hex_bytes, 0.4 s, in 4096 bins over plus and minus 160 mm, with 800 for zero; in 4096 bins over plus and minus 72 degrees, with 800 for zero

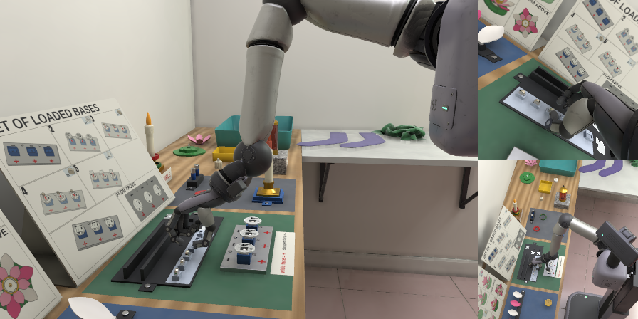R -95 326 632, -12 96 -26, -97 -6 25, 8, tips 15 25 91, 15 54 91, 5 36 62, -8 33 55. Base. Camera 353, 0 25 97, 100 1 0

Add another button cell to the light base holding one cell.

7F081782C7F48057FCE7B800800800800800800800800800800800800800800800
